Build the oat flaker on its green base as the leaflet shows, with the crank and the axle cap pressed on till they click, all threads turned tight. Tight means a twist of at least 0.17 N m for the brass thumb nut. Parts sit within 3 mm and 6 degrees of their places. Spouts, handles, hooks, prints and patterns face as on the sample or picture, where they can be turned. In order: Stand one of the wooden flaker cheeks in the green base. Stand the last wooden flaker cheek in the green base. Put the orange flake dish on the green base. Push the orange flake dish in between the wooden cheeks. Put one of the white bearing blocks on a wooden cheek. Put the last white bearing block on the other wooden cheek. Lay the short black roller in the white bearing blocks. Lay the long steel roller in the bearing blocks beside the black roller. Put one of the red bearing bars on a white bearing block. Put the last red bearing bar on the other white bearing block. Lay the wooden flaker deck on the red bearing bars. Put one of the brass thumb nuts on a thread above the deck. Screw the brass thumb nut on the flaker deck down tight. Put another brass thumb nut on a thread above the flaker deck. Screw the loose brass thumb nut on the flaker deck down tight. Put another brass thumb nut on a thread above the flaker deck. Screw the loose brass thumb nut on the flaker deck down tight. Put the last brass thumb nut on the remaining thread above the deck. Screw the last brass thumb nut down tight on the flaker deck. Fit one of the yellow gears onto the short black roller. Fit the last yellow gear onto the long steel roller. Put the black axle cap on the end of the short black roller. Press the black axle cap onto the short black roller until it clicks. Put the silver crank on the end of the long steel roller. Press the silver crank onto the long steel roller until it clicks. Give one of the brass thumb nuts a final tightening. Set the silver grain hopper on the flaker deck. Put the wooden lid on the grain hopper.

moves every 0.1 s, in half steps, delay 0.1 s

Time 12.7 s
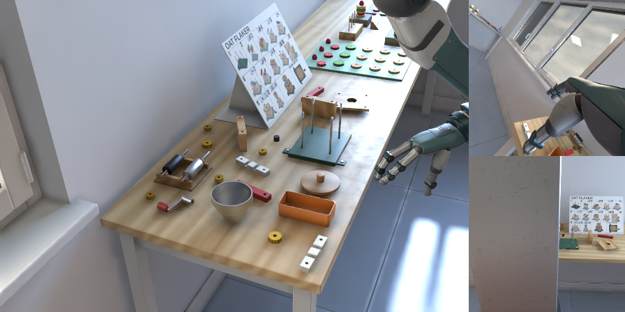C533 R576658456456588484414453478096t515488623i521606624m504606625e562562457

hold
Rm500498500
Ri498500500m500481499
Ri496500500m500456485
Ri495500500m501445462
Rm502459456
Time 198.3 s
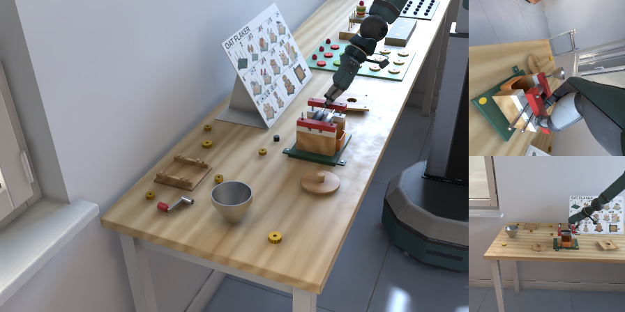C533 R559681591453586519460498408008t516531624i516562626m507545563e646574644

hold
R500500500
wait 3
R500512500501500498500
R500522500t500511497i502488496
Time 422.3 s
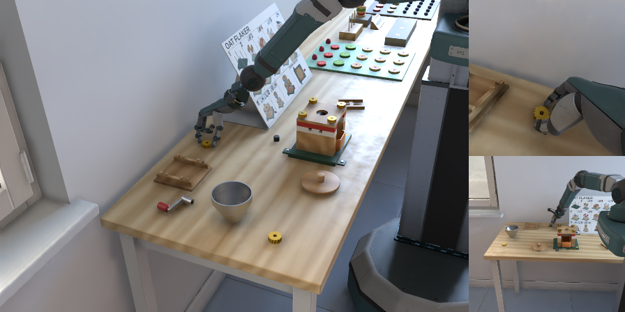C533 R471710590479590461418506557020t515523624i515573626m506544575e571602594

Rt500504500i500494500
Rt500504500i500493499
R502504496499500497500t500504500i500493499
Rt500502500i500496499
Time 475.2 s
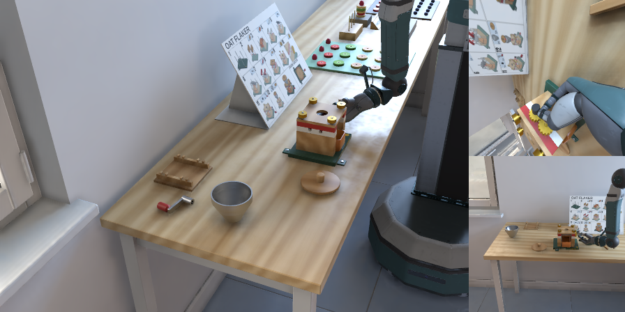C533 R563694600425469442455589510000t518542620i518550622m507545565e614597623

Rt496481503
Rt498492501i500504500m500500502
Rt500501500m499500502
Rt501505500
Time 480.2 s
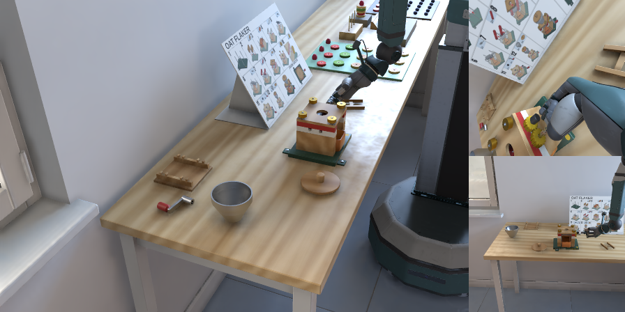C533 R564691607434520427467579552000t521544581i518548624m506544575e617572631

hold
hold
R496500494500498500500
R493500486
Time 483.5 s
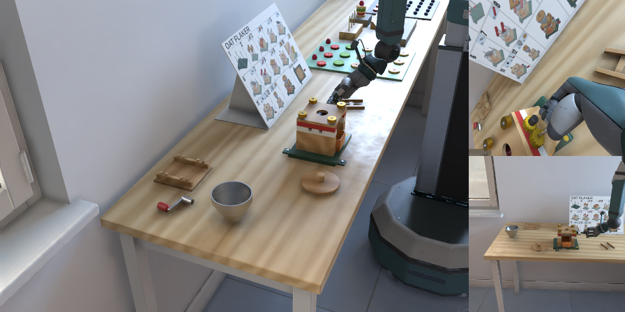C533 R564692607436523427468578553000t521544581i517547624m506544575e617571631

Rt500500508i499509503
Rt498491529i497528505
Rt496467542i498545502
Rt495449533i499546497
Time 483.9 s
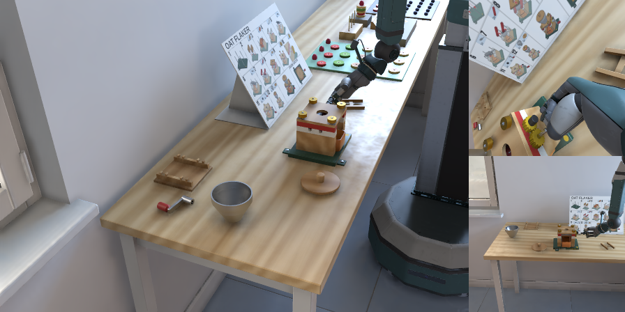C533 R564692607436523427468578553000t521544591i516559627m506544575e617571631

Rt496455515i500531495
Rt498472500
hold
hold
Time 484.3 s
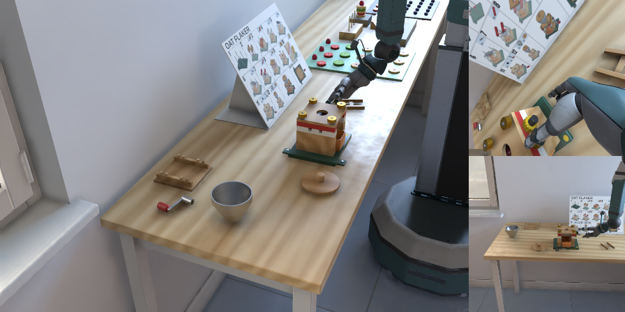C533 R564692607436523427468578553066t515492624i515604624m506544575e617571631

hold
R493498506509494504500t500506501i500495501
R485494511521486507500
R476490516529480508500i500495501
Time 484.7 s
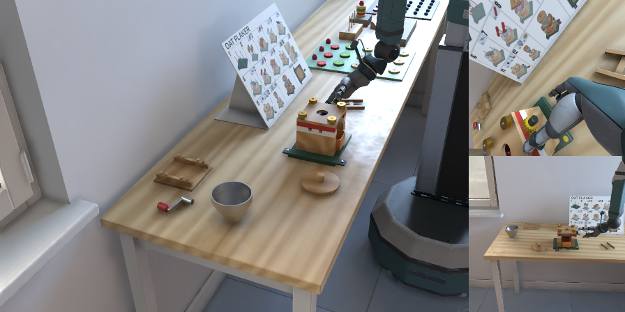C533 R563692607437525427466577555069t515490623i515604624m506544575e617571632

R471488518535476510500
R471488518537472509500
R470486520539472510500
R470486520537472509500
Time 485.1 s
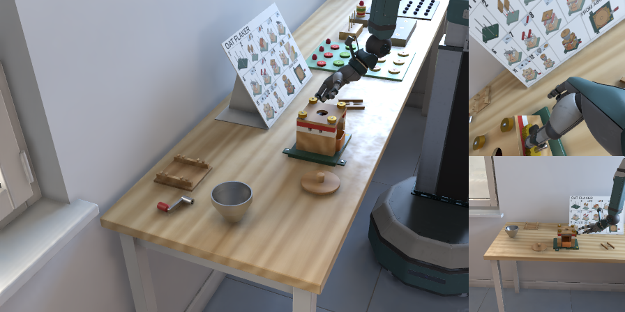C533 R558690611448539424451559564062t515495624i515599625m506544575e617568636

R470486520538472507500
R471488518538470507500
R471488518538470507500
R471488518538470507500
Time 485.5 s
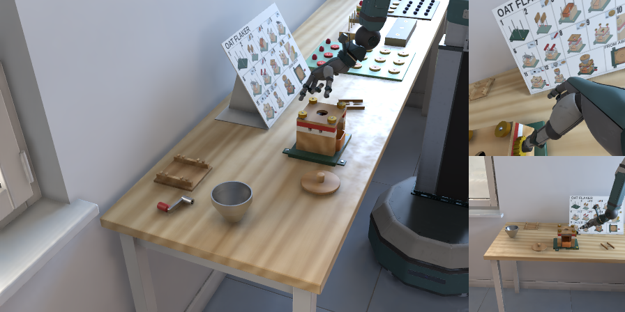C533 R552688615461558428434537566062t515495624i515599625m506544575e617565640

R471486516536470507500
R471486516537468505500
R471488516537468505500
R471490516537468505500
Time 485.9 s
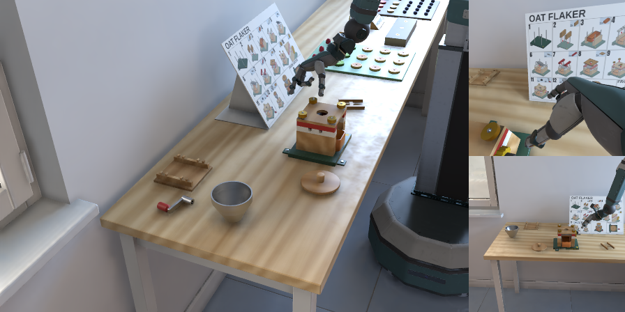C533 R547686619473575440419516556062t515495624i515599625m506544575e618562643

R472488514536468507500
R472488514534468506500
R474488515535468504500
R474490515535466504500
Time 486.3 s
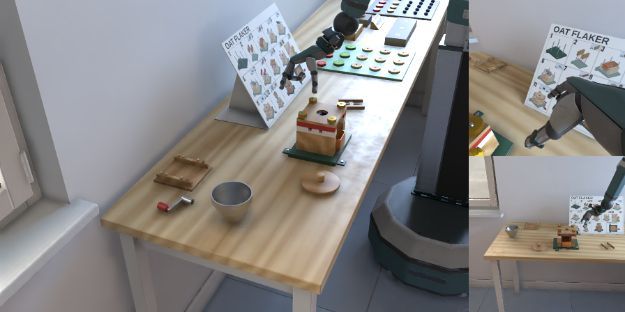C533 R541684623483588457407500537062t515495624i515599625m506544575e618561645

R475490513535466504500
R475490513533466503500
R477490512532468502500
R483494510525476502500
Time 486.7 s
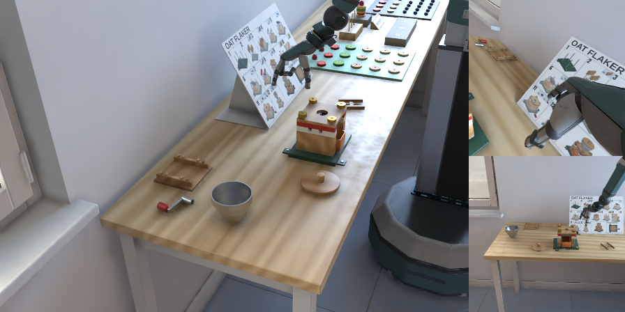C533 R535682627489597478401491511062t515495624i515599625m506544575e618561647

R488496508516484503500
R494498504508492501500
R497498501
hold
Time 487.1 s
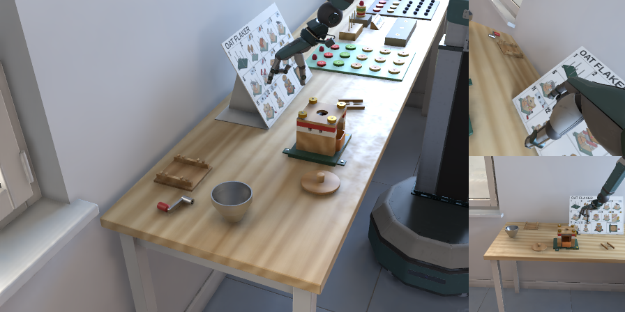C533 R533681629490599490401489496062t515495624i515599625m506544575e618562647

R500500500500500500500
B501500500
B505500501
B512500501
B521500502
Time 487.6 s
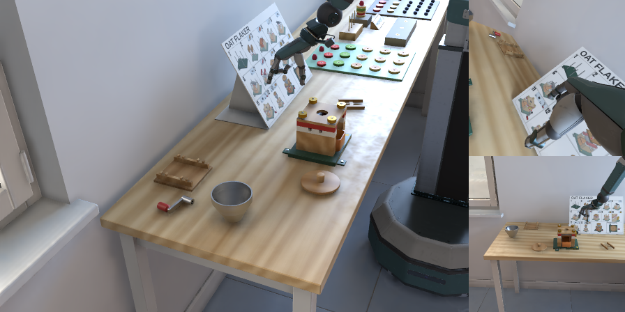C533 R532681628490599490401489496062t515495624i515599625m506544575e617562645

B530500502
B538500503
B545500504
B552500505
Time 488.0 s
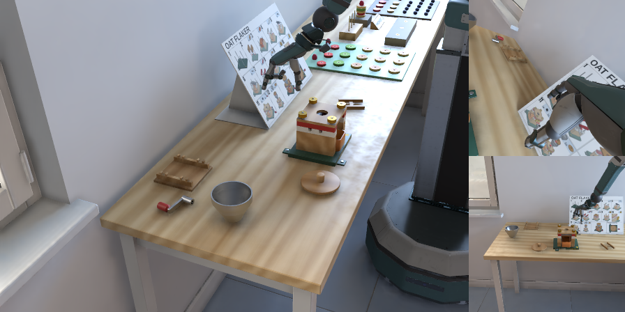C533 R527681617490599490401489495062t515495624i515599625m506544575e612562635

B558500505
B562500505
B566500505
B569501506
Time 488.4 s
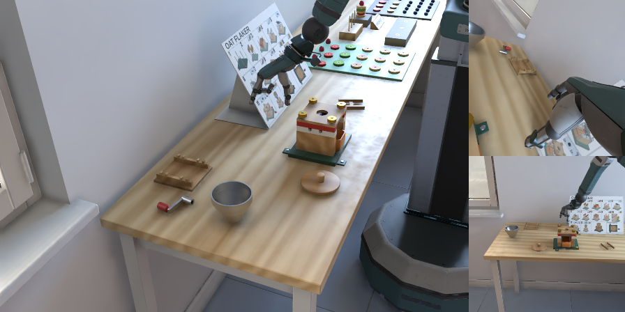C533 R517681593490599490401489494062t515495624i515599625m506544575e601562613

B570501506
B570500504
B570500503
B568500505
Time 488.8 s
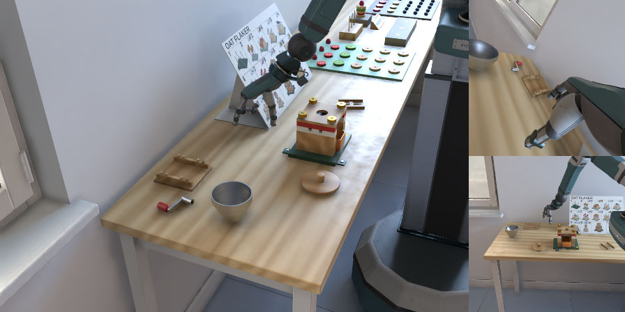C533 R503681560490599489401489492062t515495624i515599625m506544575e585562577

B565501506
B560500505
B555500504
B549500503
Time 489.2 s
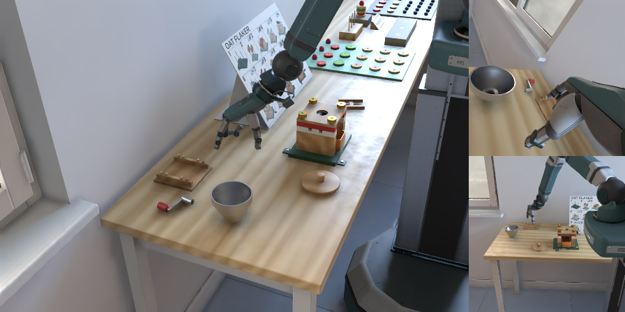C533 R493682535490599489401489491062t515495624i515599625m506544575e577562557

B542500504
B535500503
B527500502
B518500502
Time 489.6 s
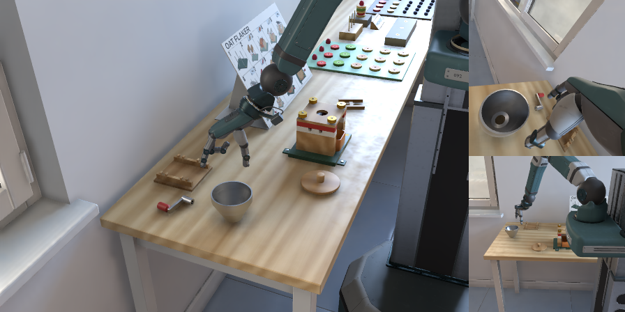C533 R485681516490599489401489490062t515495624i515599625m506544575e569562540

B509500501
hold
hold
hold
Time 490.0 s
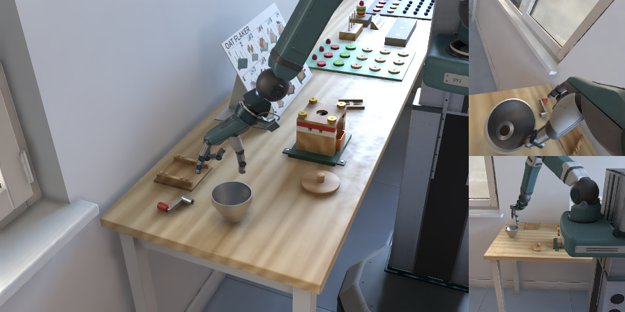C533 R484681511491599489401489489062t515495624i515599625m506544575e567562535

hold
R498500499502498501500
R481504503508492501500
R464512504516484503500
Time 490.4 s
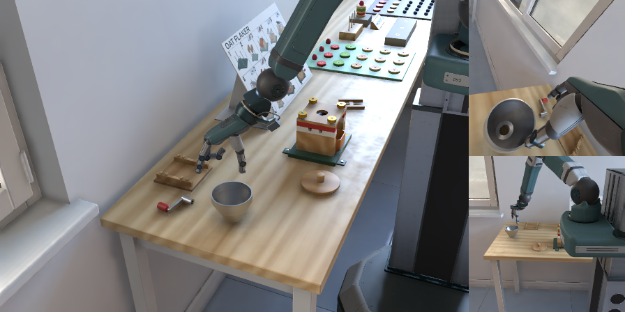C533 R484681511490599490401489489062t515495624i515599625m506544575e567562535

R446520505524476504500
R434526507531470504500
R429532509533466505500
R429538509532466507500
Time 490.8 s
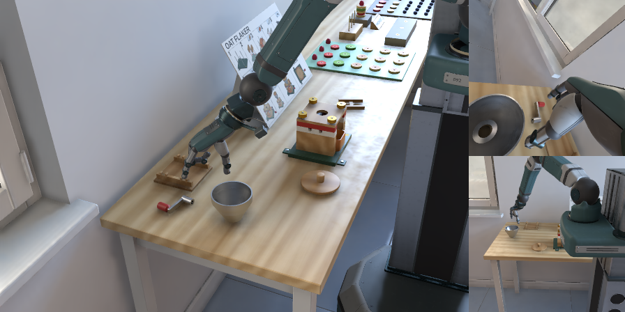C533 R473685513489599505405491471062t515495624i515599625m506544575e563570535

R431550508532466507500
R436558508530468506500
R451554508522476505500
R469542506514486504500
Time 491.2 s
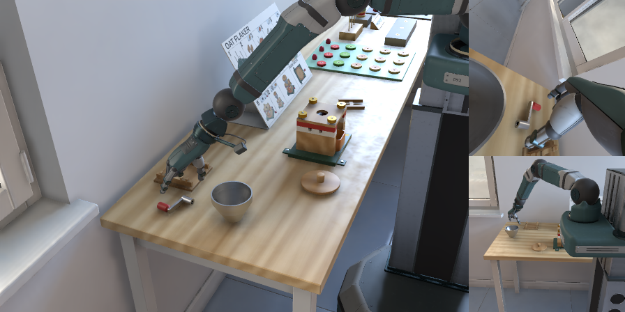C533 R456697516481595526417498445062t515495624i515599625m506544575e557595535

R486524503506494502500
R496508500502498501500
hold
hold
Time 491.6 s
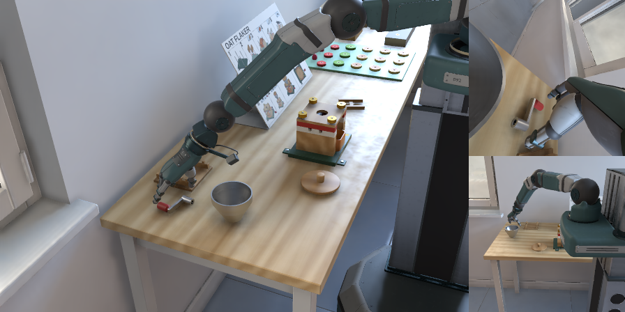C533 R453701517479593529419500441062t515495624i515599625m506544575e556600535

R502520501
R502540501
R500544500
R500532500
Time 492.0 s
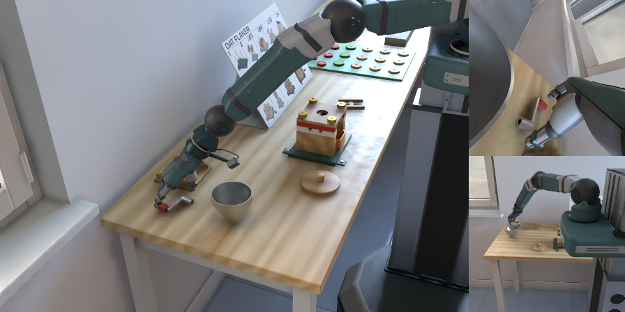C533 R453706517479593529419500441062t515495624i515599625m506544575e556604535

R501516498
hold
R500500500
hold
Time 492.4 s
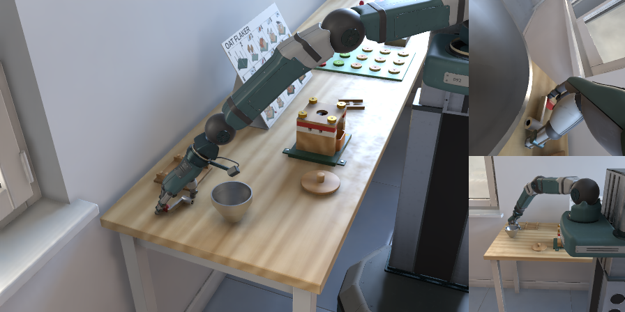C533 R453710517479593529419500441062t515495624i515599625m506544575e556608535

Rt500506500i500495500
hold
Rt500505500i500495500
Rt500505500i500495500
Rt500505500i500495500
Rt500501500i500499500
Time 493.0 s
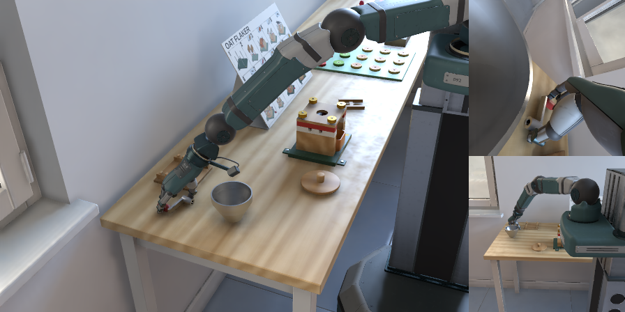C533 R453710517479593529419500441051t515502624i515592625m506544575e556608535

Rt500506501i501494501m500500499
Rt500513501i501488501m501500497
Rt500517500i501483500
Rm500500497
Rt501516500m500500497
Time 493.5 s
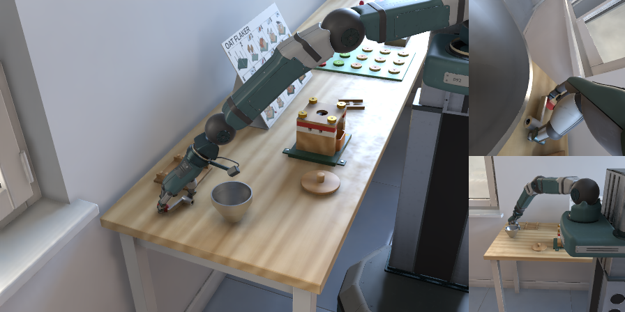C533 R453710517479593529419500441048t515504625i515590626m507544572e556608535

Rm500500497
Rm500500497
R500500500498502499500m500500497
R499498502492512494500
R497498503482524490500m500500497
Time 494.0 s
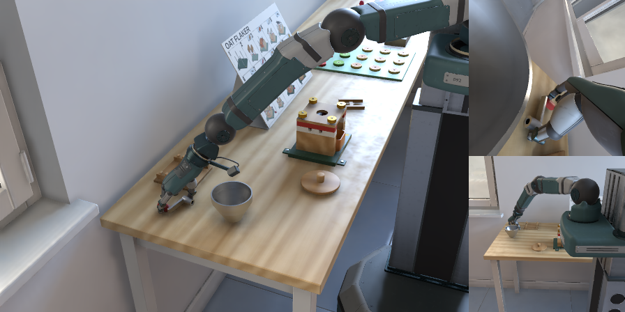C533 R453710517479594529419500441048t516504625i515590626m506544568e556608535

R495498502479530489500
R497500503479530489500m500500497
R498500504478532491500
R498500504475534492500
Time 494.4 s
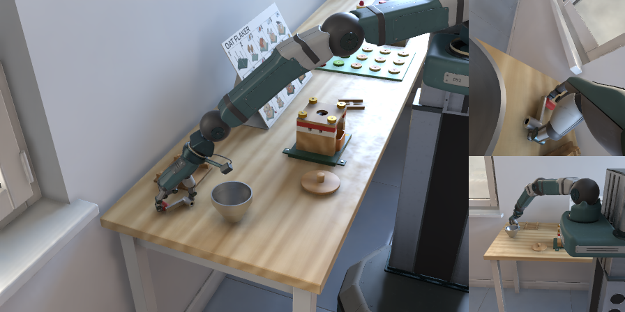C533 R453710517492598518409500458048t516504625i515590626m506544565e556611536

R498500504477534492500m500501499
R500500504476532494500
R500502504478532495500
R500502504477532497500
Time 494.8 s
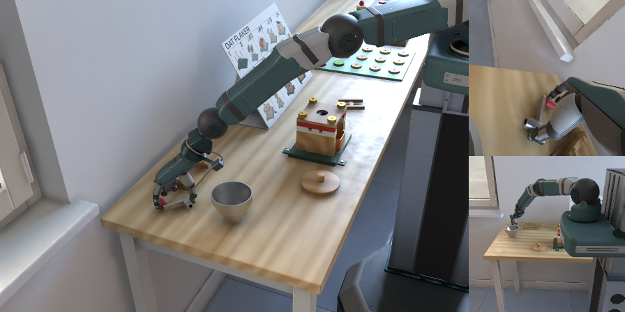C533 R453710517499600501402499482049t516504625i515590625m506545563e556612537

R500502504477534499500
R502500505476534501500
R502500505478530501500
R502502505480524500500
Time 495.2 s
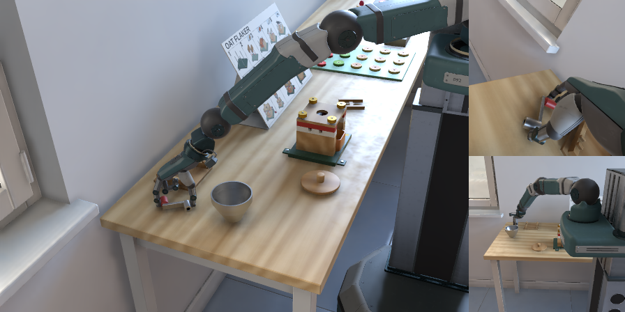C533 R453710517498599483400499507048t516504625i515590625m506545563e556609538

R501502503488514502500
R500500500496506500500
hold
hold
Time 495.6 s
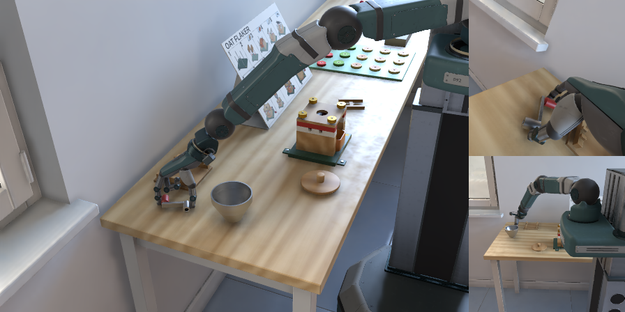C533 R453710518495597474402500519048t516504625i516589625m506545563e555608539

R506476502501500498500
R514450508500502496500
R538434523500504485500
R564434538500508474500
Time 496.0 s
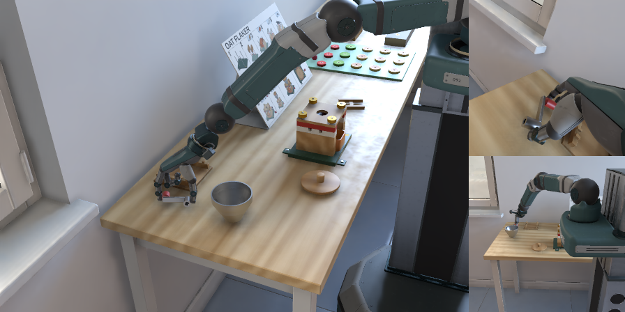C533 R454705518496597474402501520048t516504625i515589625m506545563e555601539

R579438544501510468500
R585444545501510466500
R591450543501512466500
R594452540500512463500
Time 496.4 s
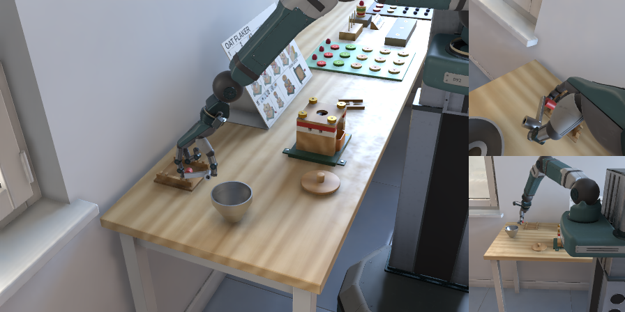C533 R471692527514596474406521526048t516504625i515589625m506545563e559579543

R594456540501512461500
R597456539501512461500
R597458539500512463500
R597458539500512463500
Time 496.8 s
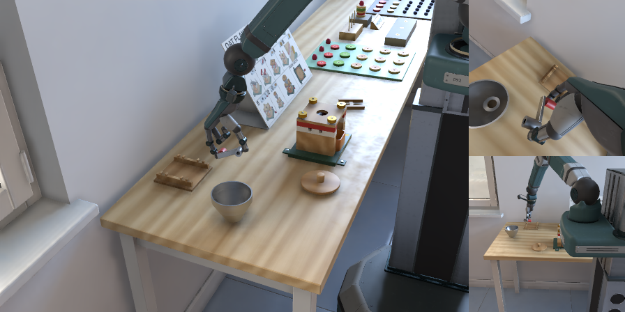C533 R492682535535589472417544535048t516504625i515589625m506545563e565564547

R597460539501514461500
R597460539501514461500
R597460539501514461500
R597460537500516463500
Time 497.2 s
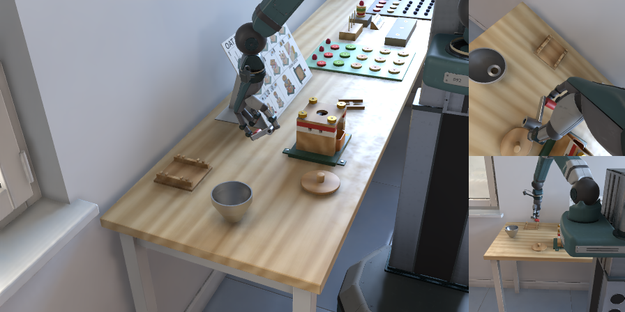C533 R514673543554578468435563543048t516504625i515589625m506545563e571554551

R597460537500516463500
R590464534500516465500
R570472525499512471500
R549480517500508480500
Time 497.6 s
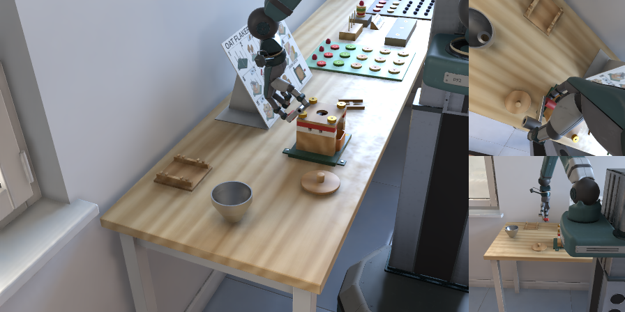C533 R535664550568562460459577549048t516504625i515589625m506545563e577547555

R523490508500504489500
R508498501
hold
hold
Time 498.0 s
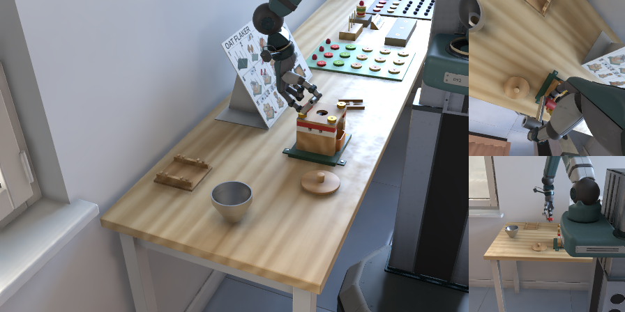C533 R541661553571556457468580551048t516504625i515589625m506545563e578545557

B497500500
B488500499
B474500497
B461500494
